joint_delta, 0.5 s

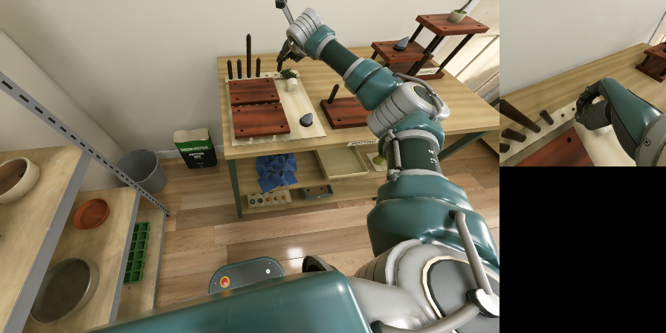R joints 79 41 -70 67 -137 61 -83, 791 -282 940, 48 33 -81, 58 -81 0, 12, tips 15 33 124, 23 60 125, 6 61 125, -10 41 57, -22 41 51. Torso joints 595. Base. Camera 122 -18 1301, 51 -11 -85, -20 -98 0

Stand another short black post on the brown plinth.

R467689514760492597601488t500506497i499497499m500497499r500502499l500501500 B500500500
